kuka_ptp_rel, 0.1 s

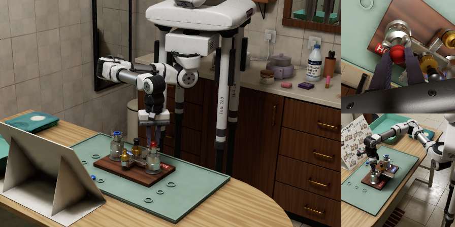R joints 52 99 -82 111 -79 94 29, 696 35 157, 0 0 -100, 51 -86 0, 21. Torso joints 608. Base. Camera 2271 661 935, -88 -31 -36, -35 94 3

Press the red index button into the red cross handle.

GRIP(34.2)
